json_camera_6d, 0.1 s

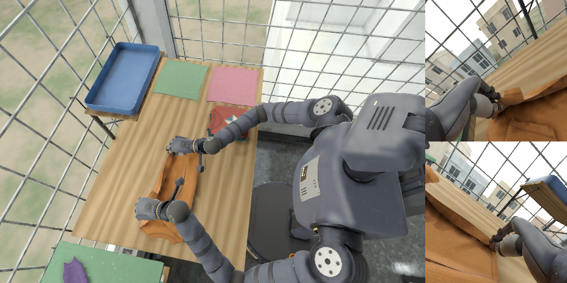R -185 57 993, -46 33 82, -87 -36 -34, 0, tips 15 43 125, 23 50 126, 8 52 127, -12 47 121, -27 48 110. L -251 255 843, -24 39 89, 95 28 14, 0, tips 15 -39 125, 23 -52 126, 3 -49 125, -13 -47 122, -28 -49 109. Base. Camera 934, -2 -46 -89
{"right": {"position": [-0.185, 0.057, 0.993], "rotation": [-0.181, 0.875, -0.448, -0.868, -0.356, -0.345], "gripper": 0.000, "thumb": [0.015, 0.043, 0.125], "index": [0.023, 0.050, 0.126], "middle": [0.008, 0.052, 0.127], "ring": [-0.012, 0.047, 0.121], "little": [-0.027, 0.048, 0.110]}, "left": {"position": [-0.251, 0.255, 0.843], "rotation": [0.193, -0.877, 0.440, 0.950, 0.279, 0.139], "gripper": 0.000, "thumb": [0.015, -0.039, 0.125], "index": [0.023, -0.052, 0.126], "middle": [0.003, -0.049, 0.125], "ring": [-0.013, -0.047, 0.122], "little": [-0.028, -0.049, 0.109]}, "base": [0.000, 0.000, 0.000]}

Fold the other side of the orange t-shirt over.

{"right": {"position": [-0.184, 0.057, 0.993], "rotation": [-0.182, 0.875, -0.448, -0.868, -0.357, -0.346], "gripper": 0.000, "thumb": [0.020, 0.078, 0.107], "index": [0.018, 0.029, 0.116], "middle": [0.005, 0.039, 0.120], "ring": [-0.012, 0.047, 0.121], "little": [-0.027, 0.048, 0.110]}, "left": {"position": [-0.234, 0.260, 0.845], "rotation": [0.211, -0.874, 0.438, 0.931, 0.316, 0.183], "gripper": 0.000, "thumb": [0.020, -0.073, 0.107], "index": [0.018, -0.030, 0.116], "middle": [0.005, -0.041, 0.120], "ring": [-0.013, -0.047, 0.122], "little": [-0.028, -0.049, 0.109]}, "base": [0.000, 0.000, 0.000]}
